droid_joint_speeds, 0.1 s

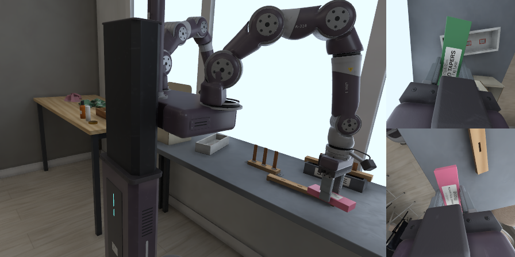R joints 53 41 30 99 -1 10 -136, 274 -469 77, 0 -1 -100, 99 -11 0, 42. L joints 14 40 21 86 24 38 -124, 480 233 161, 0 -26 -97, -100 0 0, 46. Torso joints 798. Base. Camera -498 -720 445, 63 73 -26, 77 -64 6

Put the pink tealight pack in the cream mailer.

[-0.47, -0.67, -0.06, 0.52, 0.01, 0.22, 0.47, 0.60, 0.00, 0.00, 0.00, 0.00, 0.00, 0.00, 0.01, 0.57, 0.000, 0.000, 0.000, 0.00]
